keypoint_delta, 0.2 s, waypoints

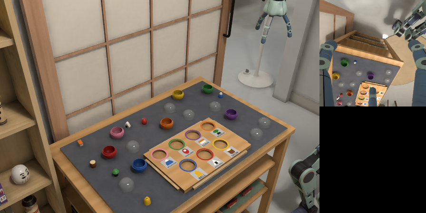R 472 573 1335, 0 100 0, 43 0 -90, 142, tips 0 -82 147, 71 41 147, -71 41 147. Base. Camera 861, 0 58 81, 100 0 0

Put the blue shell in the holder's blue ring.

R500500500 B521528518
